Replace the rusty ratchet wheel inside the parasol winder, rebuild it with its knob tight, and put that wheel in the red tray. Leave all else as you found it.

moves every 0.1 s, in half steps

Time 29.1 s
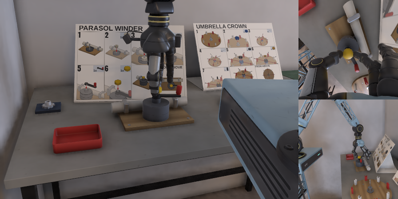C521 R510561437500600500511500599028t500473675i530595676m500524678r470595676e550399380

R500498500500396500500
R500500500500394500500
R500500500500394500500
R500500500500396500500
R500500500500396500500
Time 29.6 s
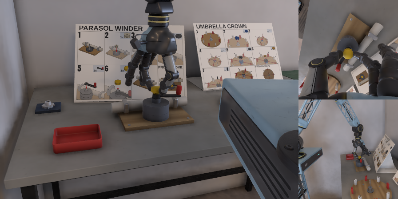C521 R509562436500600500424500565028t500473675i530595676m500524678r470595676e559400387

R500498500500394500500
R500500500498394500500
R500500500500396500500
R500500500500396500500
R502500500500394500500e548516535
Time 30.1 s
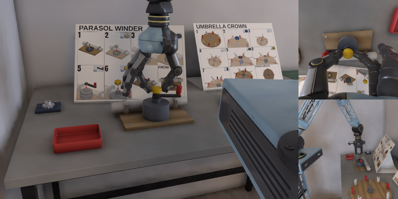C521 R510561436500600500403500474028t500473675i530595676m500524678r470595676e569403394

R500500500500394500500
R500500500500398500500
R500500500500400500500
R500500500500400500500
R502500500500398500500
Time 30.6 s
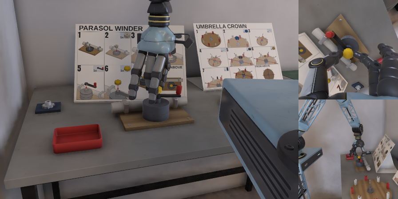C521 R510561436500600500456500410028t500473675i530595676m500524678r470595676e581408403

R500500500500398500500
R500500500500402500500
R500500500500404500500
R500500500500404500500
R500500500500402500500
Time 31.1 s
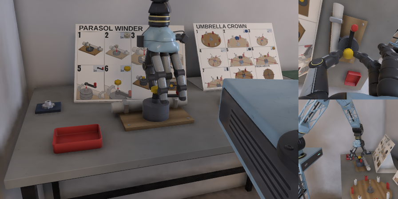C521 R510561436500600500552500415028t500473675i530595676m500524678r470595676e592415411

R500500500500414500500t500506498m500491497
R500498500500452500500t500501500m500498500
R500498500500496500500t500499500m500501500e508504502
R500498498500546500500e486486487
R500500498500582500500t500499500
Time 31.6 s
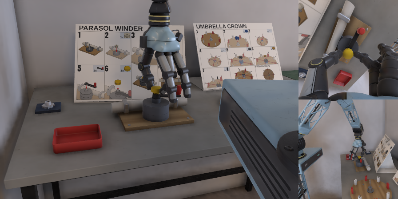C521 R510561436500600500559500420031t500471676i530595676m500526678r470595676e596418414

R500498498500596500500t500499500m500501500
R500500500500598500500t500496500m500503500
R502500500500598500500t500494500i500512494m500506500r500512494
R500498500500600500500t500495500i500520489r500520489
R500498500500600500500t500498500i500520488r500520488
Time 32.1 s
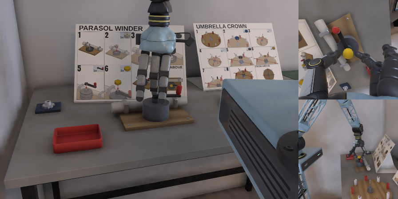C521 R510561436500600500473500404042t500466676i530609669m500531678r470610669e585410405

R500500500500600500500i500516489r500516489
R500500500500600500500i500511491r500511491
R500500500500600500500i500507494r500507494
R500498500500600500500i500504496
R500498500500602500500r500502498
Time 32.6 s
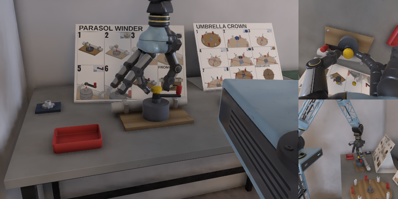C521 R510561436500600500406500465042t500466676i530623658m500532678r470623658e574404397

R500498500500602500500
R500500498500604500500r500501499
R500500500500604500500
R500500500500604500500
R500500500500604500500
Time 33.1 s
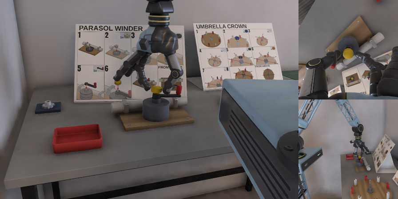C521 R510561436500600500418500557042t500466676i530624657m500532678r470624657e563401389

R500500500500606500500
R500498498500606500500
R502498498500604500500
R502500500500604500500
R500500500500604500500
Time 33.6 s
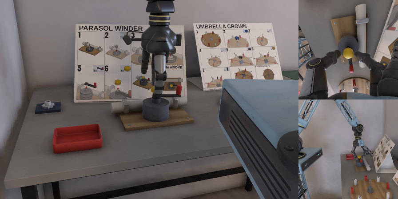C521 R510561436500600500501500600042t500466676i530624657m500532678r470624657e553399382

R498500500500604500500
R500500500500604500500
R500500500500604500500
R500500500500604500500
R500500498500604498500
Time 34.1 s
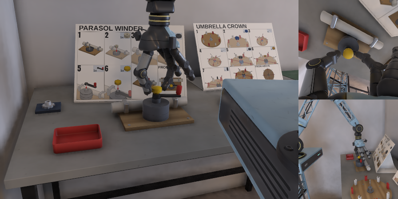C521 R510561436500600500583500555042t500466676i530624657m500532678r470624657e543399375

R500500500500606498500e464506478
R500500500500606500500
R502500500500604500500
R500500500500604500500
R498500500500604500500
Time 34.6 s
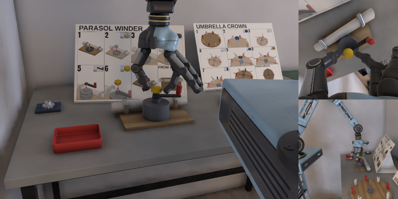C521 R510561437500600500592500462042t500466676i530624657m500532678r470624657e534401368

R500500500500604500500t500503500m500497500
R502502500500604498500t500505500m500495500
R500500500500598498500t500505500m500495500
R500500500500562500500t500505500m500495500
R502500500500522500500t500505500m500495500
